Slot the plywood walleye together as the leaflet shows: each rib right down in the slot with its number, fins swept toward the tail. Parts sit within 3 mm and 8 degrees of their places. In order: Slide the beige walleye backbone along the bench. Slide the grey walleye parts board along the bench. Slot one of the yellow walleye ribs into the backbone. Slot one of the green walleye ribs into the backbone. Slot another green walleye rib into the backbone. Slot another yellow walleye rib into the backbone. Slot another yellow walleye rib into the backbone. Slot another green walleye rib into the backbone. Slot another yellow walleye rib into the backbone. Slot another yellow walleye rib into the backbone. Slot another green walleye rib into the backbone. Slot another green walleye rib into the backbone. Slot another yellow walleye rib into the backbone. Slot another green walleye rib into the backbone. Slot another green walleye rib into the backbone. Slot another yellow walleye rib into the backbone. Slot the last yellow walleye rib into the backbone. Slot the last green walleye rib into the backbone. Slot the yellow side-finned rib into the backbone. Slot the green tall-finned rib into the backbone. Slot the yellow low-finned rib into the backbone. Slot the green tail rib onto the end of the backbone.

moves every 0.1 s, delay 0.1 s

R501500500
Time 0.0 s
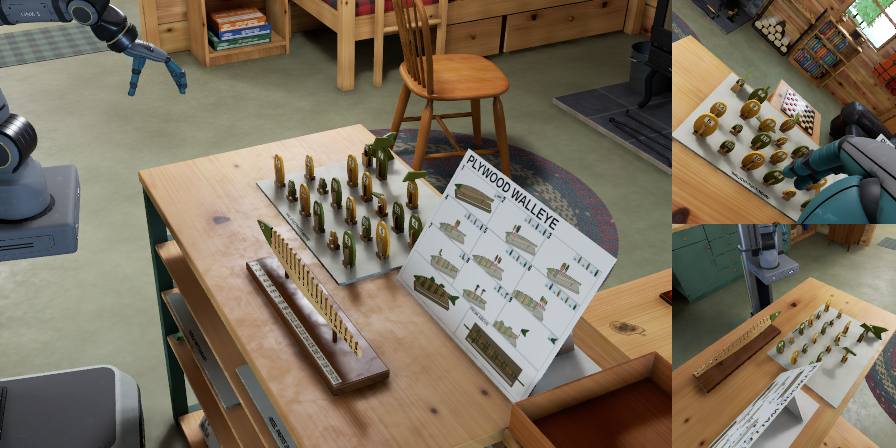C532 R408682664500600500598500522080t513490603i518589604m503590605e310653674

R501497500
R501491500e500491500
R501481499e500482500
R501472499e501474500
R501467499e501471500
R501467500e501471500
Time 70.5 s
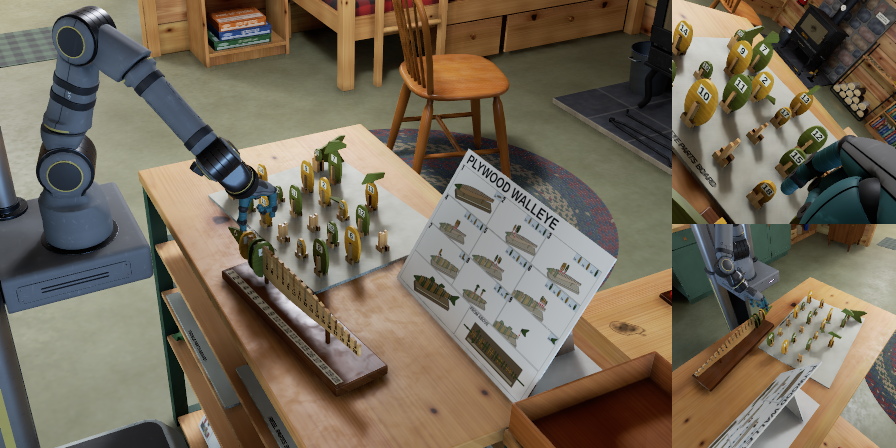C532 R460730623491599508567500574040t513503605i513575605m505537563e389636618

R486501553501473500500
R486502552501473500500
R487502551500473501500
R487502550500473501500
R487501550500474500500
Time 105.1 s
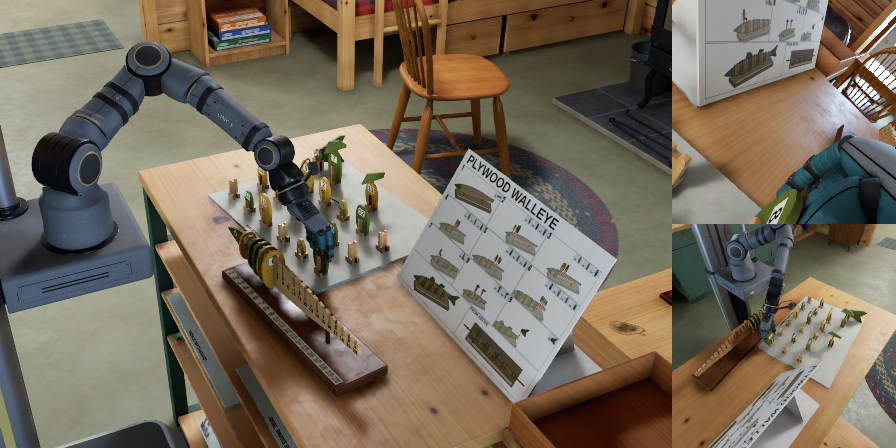C532 R491749618511599507557499417029t513510605i513567605m505537559e405673669

Rm501500497
Rt501521496
hold
Rm500500498
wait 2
R500487500m500500498e496499502
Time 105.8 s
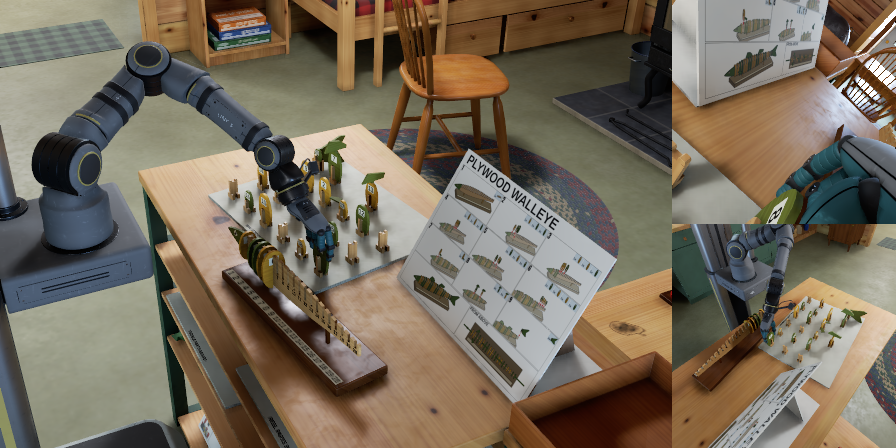C532 R491749618511599507556499417028t513510604i513567605m506537555e405673669

R500474499
R500459499500498500500
R500454499500494500500
R500457498500488500500m500501499
R499464497500481500500
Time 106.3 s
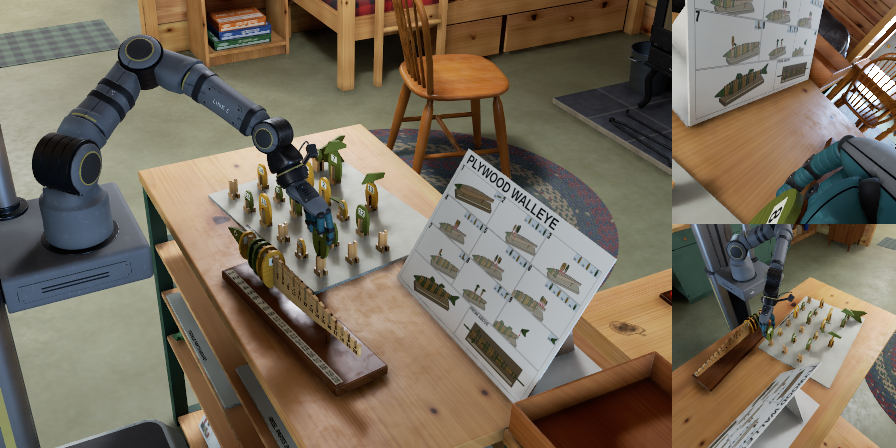C532 R491734618510599507562499422028t513511604i513567605m506537553e401667668

R498470495500477500500
R497475493500475500500
R496478491500475500500
R495481489500475500500
R493483488501475500500
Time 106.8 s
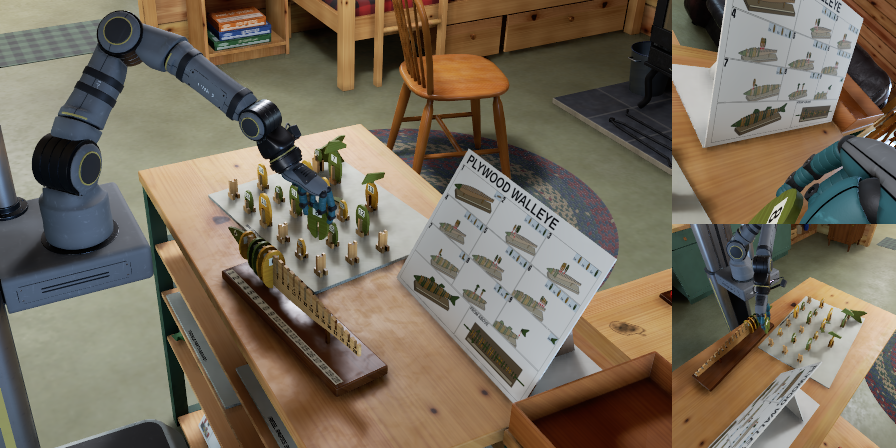C532 R490725616507599510583499444029t513511604i513567605m506538553e397649653

R492486485501475500500e490469446
R492488484501475500500e490474447
R491490483500475500500
R491492483500474500500
R490494483500474500500
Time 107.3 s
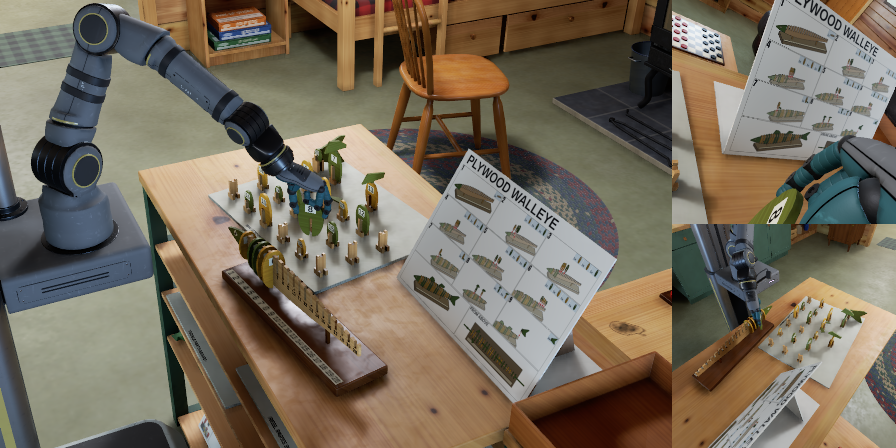C532 R486721610503599512597500475029t513511604i513567605m506538553e393639632

R490496482500474499500
R490497482500475499500
R490498482500475499500
R490499482500474500500
R489500482500474500500
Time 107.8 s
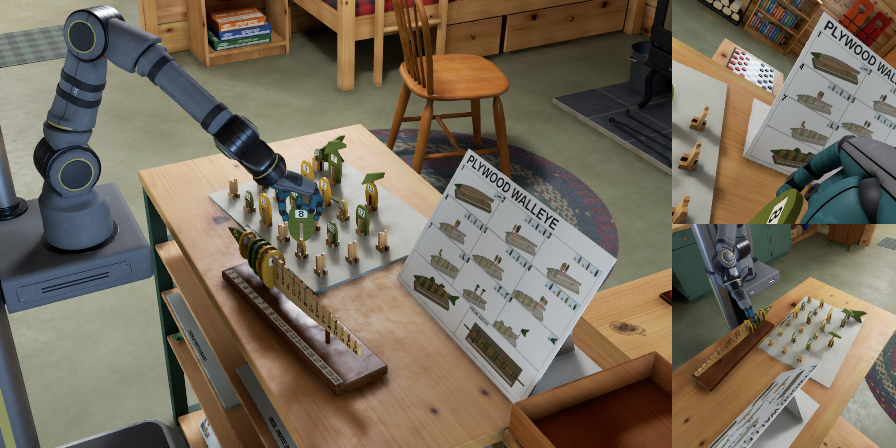C532 R482720603500599513600499509029t513511604i513567605m506538553e394638623

R489500481500474500500
R489501480501475499500
R489501480501476500500
R489502482501479500500
R490503484500481500500
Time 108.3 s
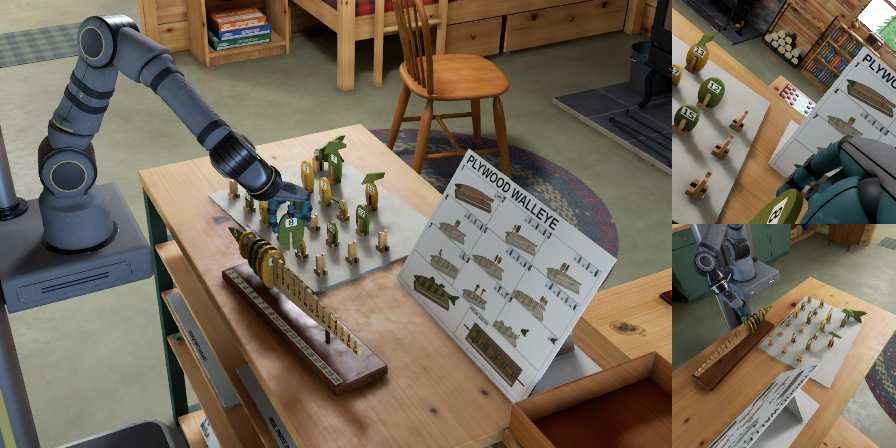C532 R477720595496599513590498544029t513511604i513567605m506538553e401641620

R492504487500485500500
R495505490500488500500
R497504494
hold
hold
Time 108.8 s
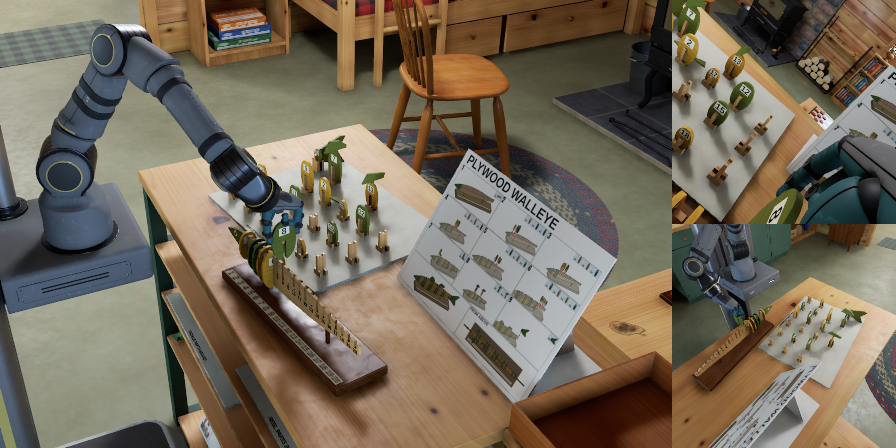C532 R475721592494599512583498556029t513511604i513567605m506538553e406643617

R500500500
Rt502521497
hold
R500501500
R500503500
R500505501
R501507501499500500500
R501507501
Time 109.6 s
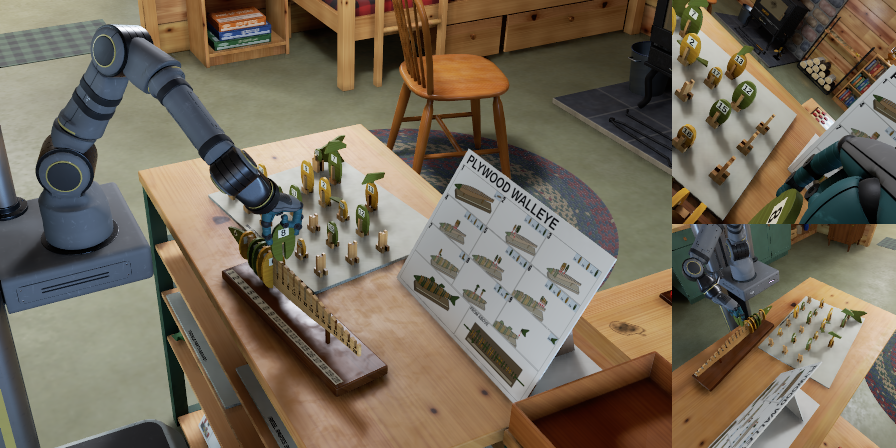C532 R475723592494599512583498556029t513511605i513567605m506538553e406643617

R501508500
R500507500
R500507500
R500507500
R500507500
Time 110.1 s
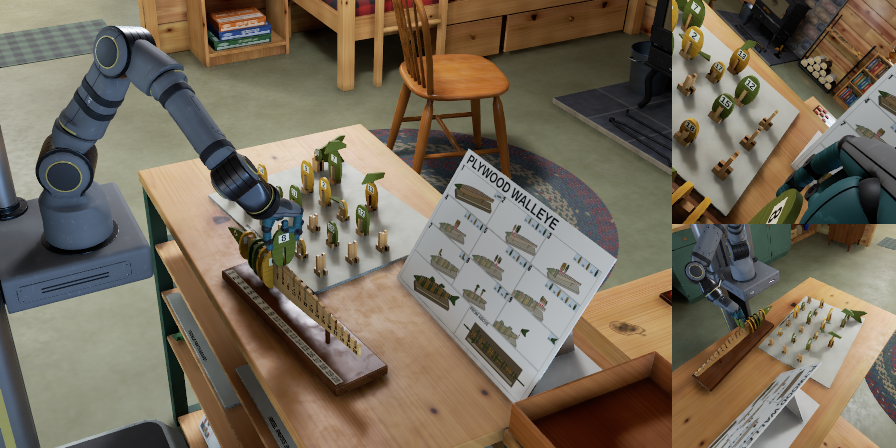C532 R475725592494599511583499556029t513511605i513567605m506538553e407644617

R500508500
R500507500
R501507500
R501507500
R501508500
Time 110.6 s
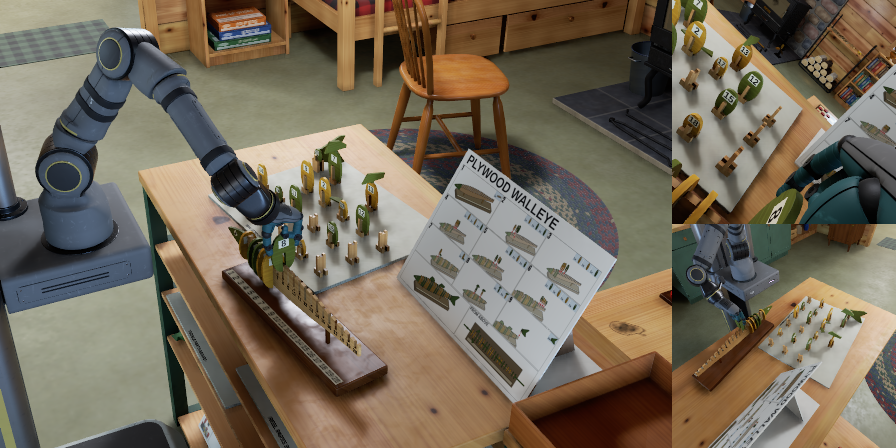C532 R475728592494599511583499556029t513511605i513567605m506538553e409645617

R500508500
R500508500
R500507500e505504502
R500507500
R500507501
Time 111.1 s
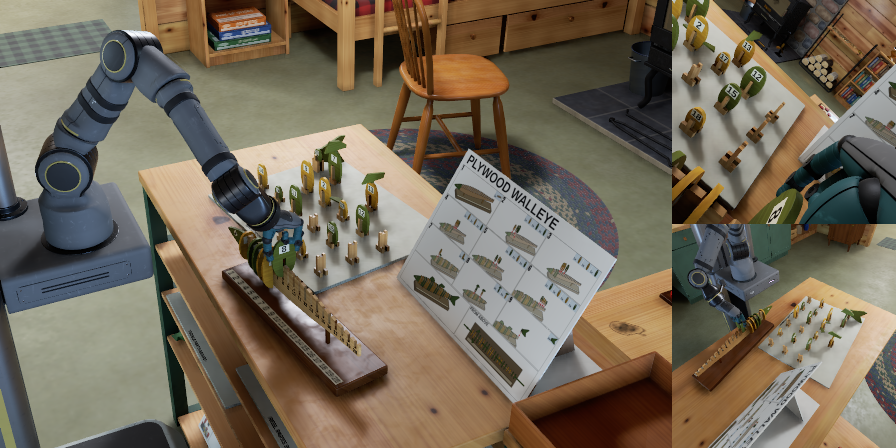C532 R475732592494599511583499556029t513511605i513567605m506538553e410646617

R500507500
R501507501
R501506500
R501506500
R500505500
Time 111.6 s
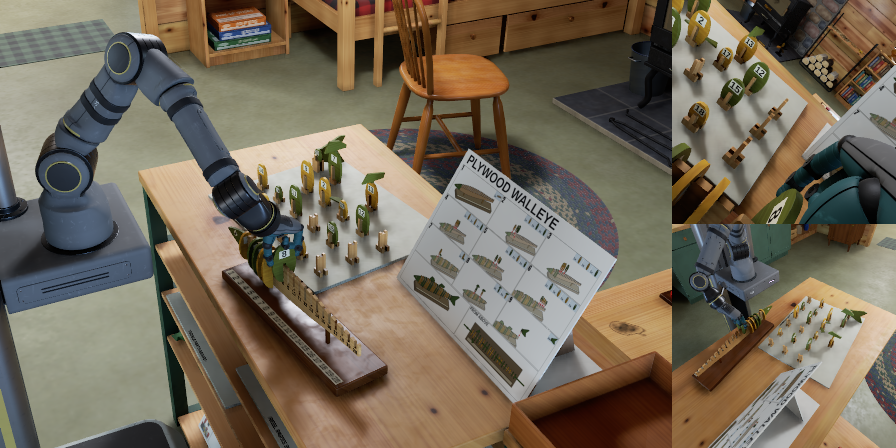C532 R475734592494599511583499556029t513511605i513567605m506538553e412647617

R500505500
R500505500
R500506500
R500507500
R501507500
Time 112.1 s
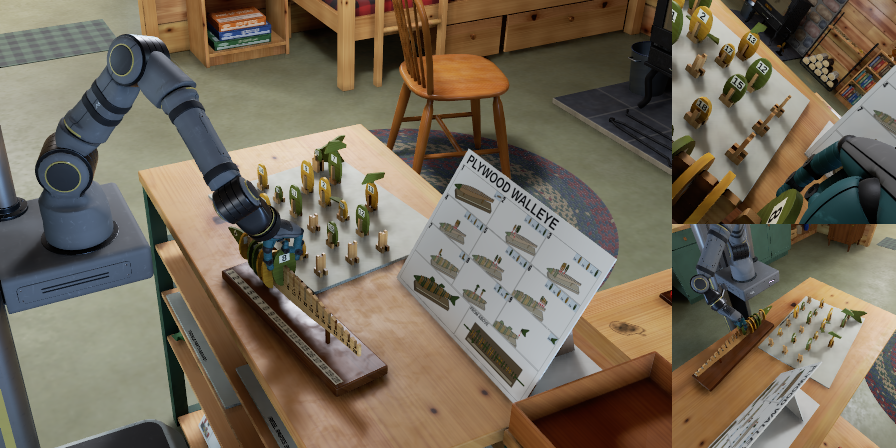C532 R475737592494599511583499556029t513511605i513567605m506538553e413648617

R501507500
R501507500
R500507500
R500508500
R500507500
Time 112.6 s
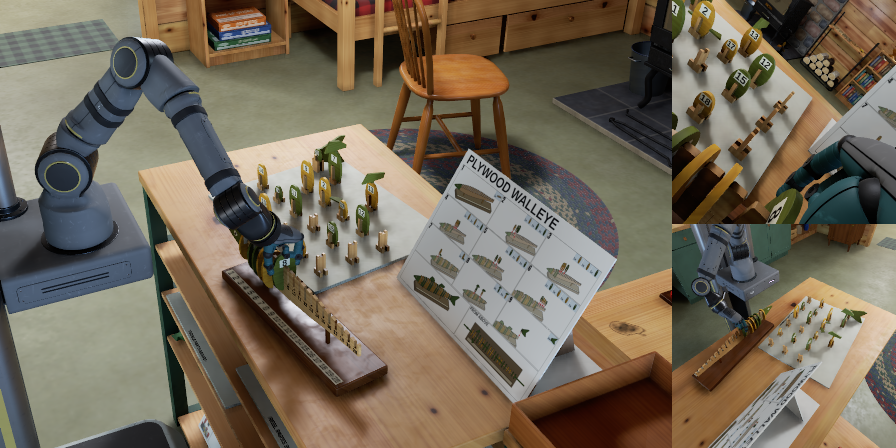C532 R475740592494599511583499556029t513511605i513567605m506538553e414649617

R500507500
R500507500
R500507500
R500508500
R500508500
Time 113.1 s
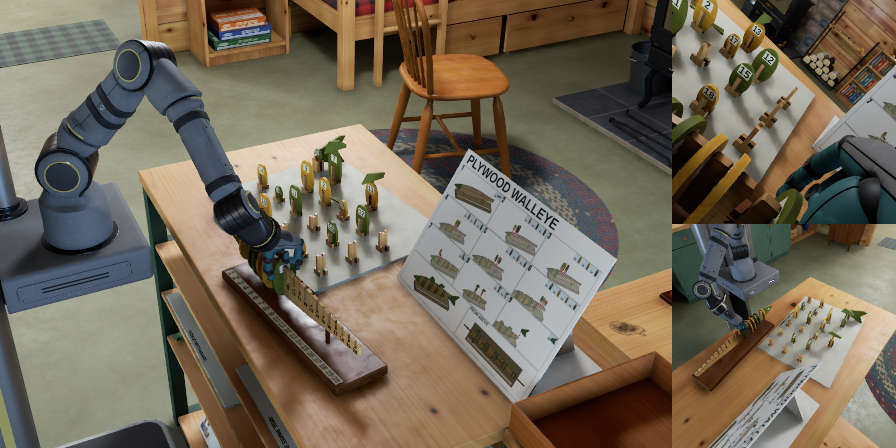C532 R475743592494599511583499556029t513511605i513567605m506538553e415650616

R501506501
hold
R500500500
hold
hold
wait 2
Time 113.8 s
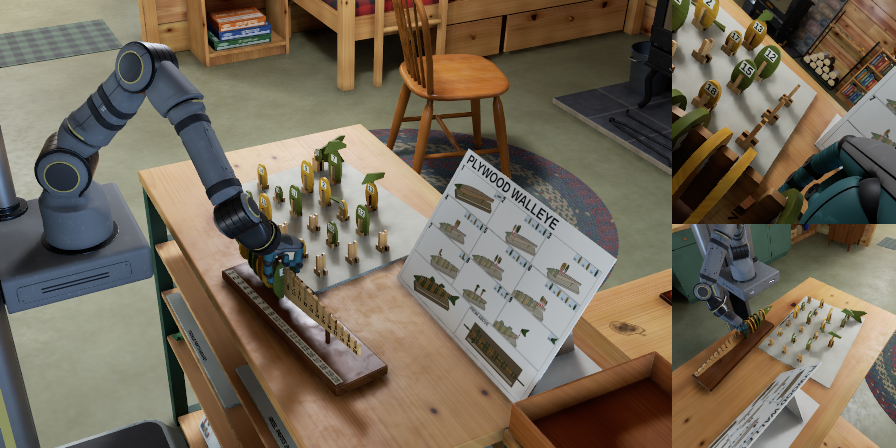C532 R475744592494599511583499556029t513511605i513567605m506538553e416651616

hold
R501500501t502515498i501487498
Rt500504500i500496500
Rt500499500i500501500
Rt500499500i500501500
Rt500498500i500502500
R500500500t500498500i500502500
Rt500494500i500506500m500499502
Rm500500505
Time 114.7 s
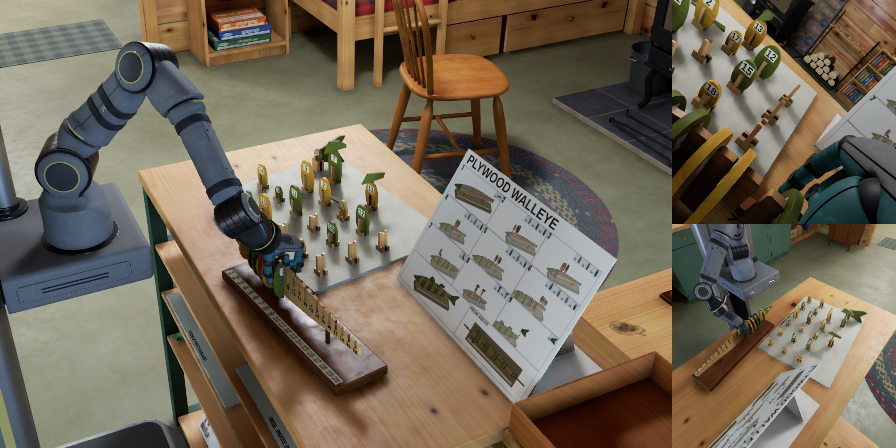C532 R475744592494599511583499556037t513505605i513572605m506537553e416651616

Rm500500505
Rm500500505
Rm500500502
Rm500500503
Rt499501500m499500503
Rm499500504
Rm499500504
Rm500500505
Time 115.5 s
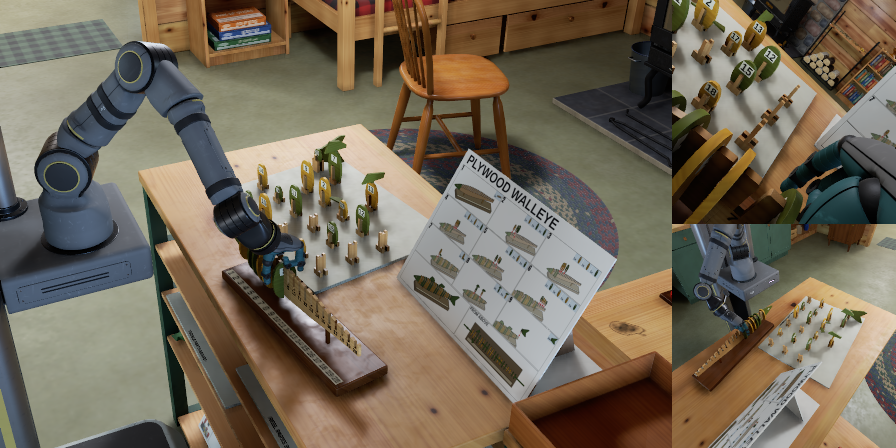C532 R475743592495599511583498556040t512503605i513575605m505536560e416651616

Rm500500506
R501494501m500501506
R501483501t500498500
R501469507500503501500t501500500i500498500m500501501
R501459516500507500500t500505500i500493500m500500497
R502461532500513500500t500511500i500488500
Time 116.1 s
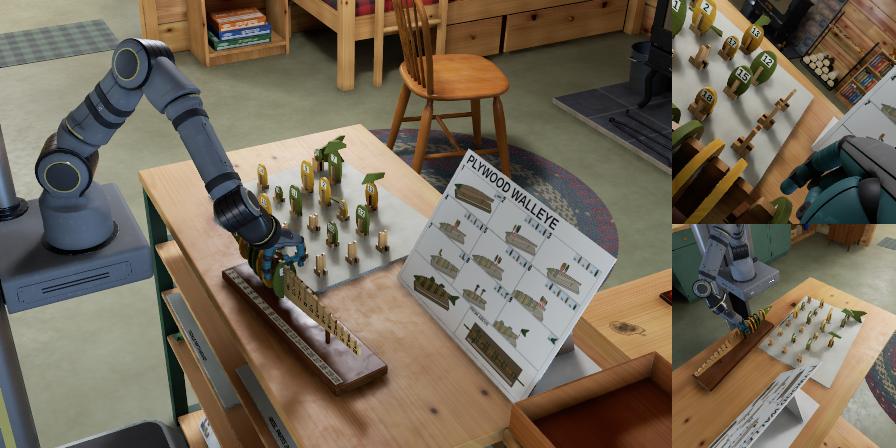C532 R475737592494599511584499554040t513503605i513574605m505537565e411647618

R503472548501518500500t500499500i500501500
R504485559501522501500t500497500i500506500
R504494563501524501500
R504498563500525501500
R504500561500525500500
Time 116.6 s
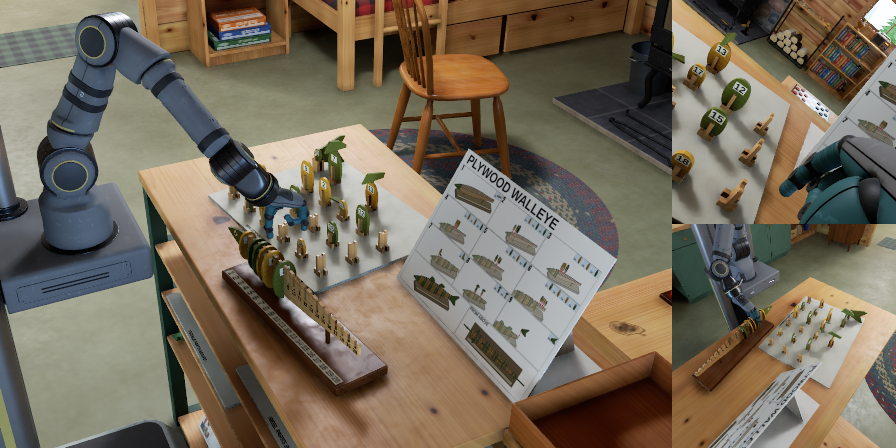C532 R476729614497599513596499528039t513504605i513575605m505537562e394638623

R504500559499525500500
R504500558500525500500
R504501558500525500500
R505501557501525500500e489509554
R505500557500525499500
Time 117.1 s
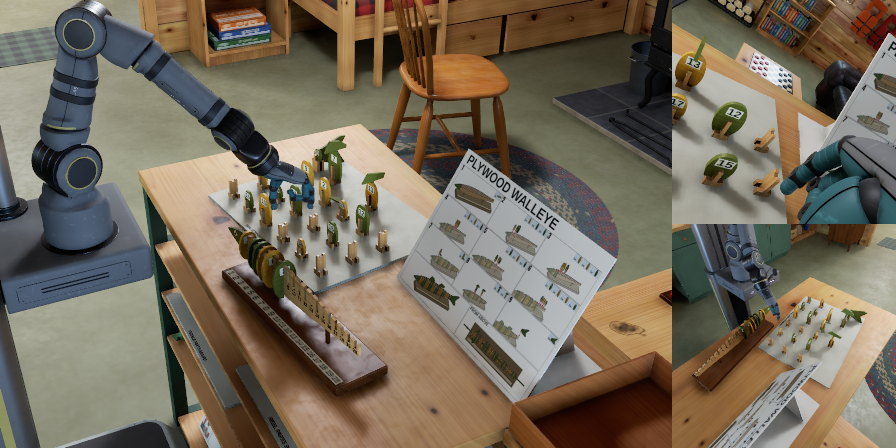C532 R477730637500599512600501494039t513503605i513575605m505537562e388637632

R505497557500525499500
R505496558500525498500
R505496559500525499500
R504498559500525499500
R504500559500525500500
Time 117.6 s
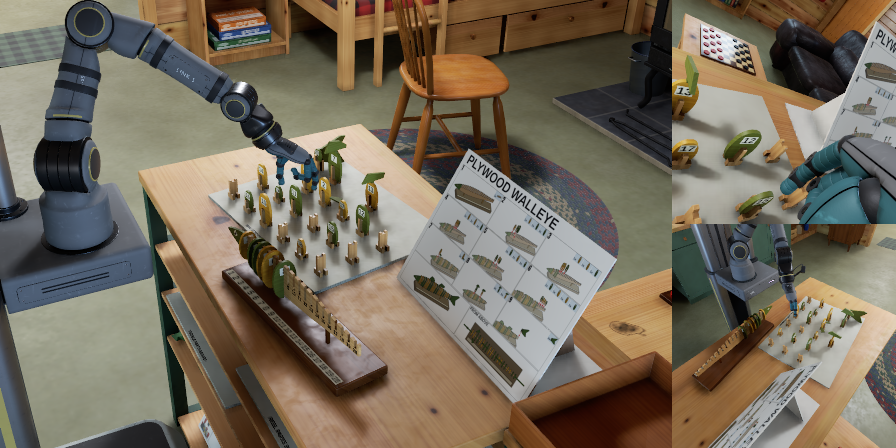C532 R479729659505599511592500461039t513503605i513575605m505537562e379654665

R503501559500525500500
R504501560500525500500
R504501561500525500500
R504502561500524500500
R504502558501522500500
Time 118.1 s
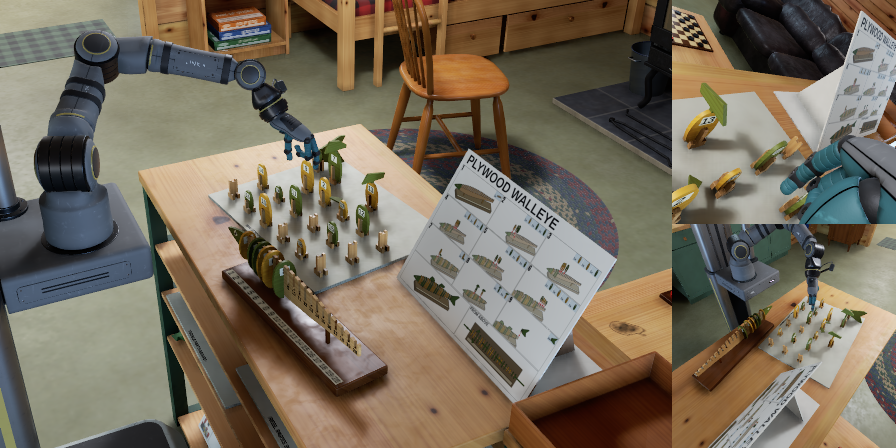C532 R481729683508599509574500432039t513503605i513575605m505537562e379676679

R504503553501519500500
R503504544501516500500
R502506534500512500500
R502506522500508500500
R501504512
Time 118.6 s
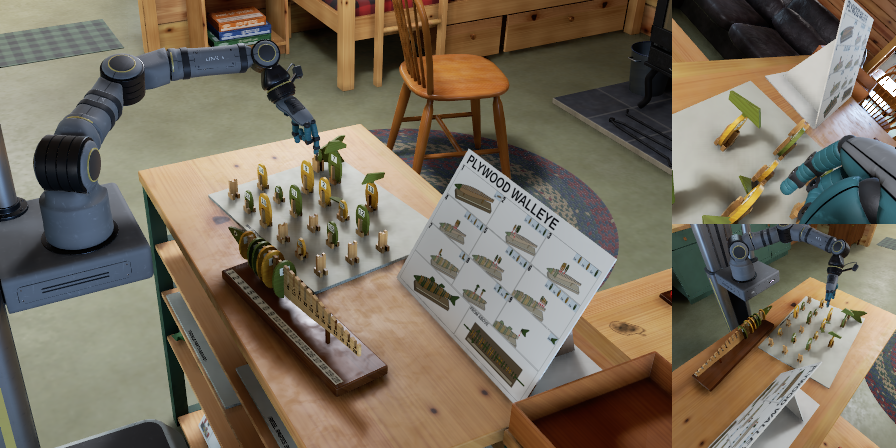C532 R482730700510599507558500419039t513503605i513575605m505537562e391686680

hold
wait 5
R500499499
hold
hold
R500508498
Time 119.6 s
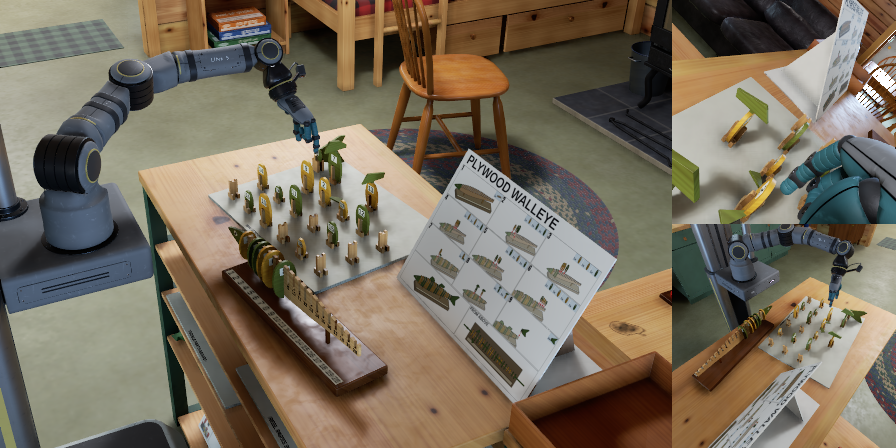C532 R482731702510599507556500417039t513503605i513575605m505537562e392686680

R500518498
R500529498
R501534498501501500500
R501535498
R501532498e498517502
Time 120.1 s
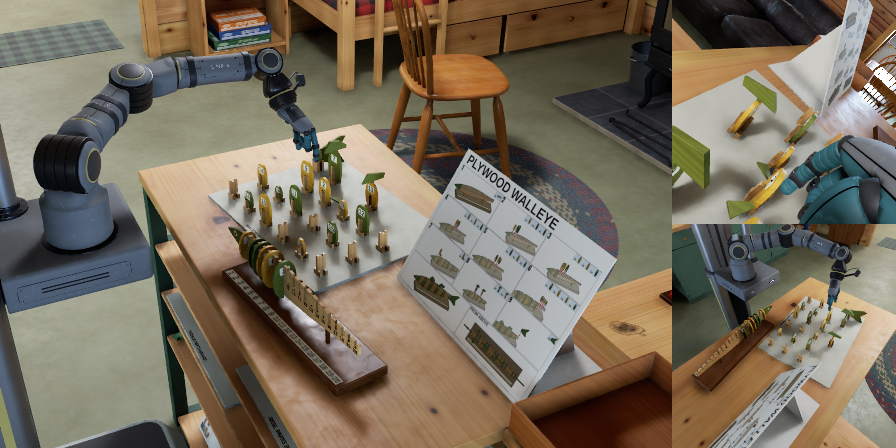C532 R482740702510599507556500417039t513503605i513575605m505537562e391690681

R500525498500500500500
R500519499
R500511499
hold
hold
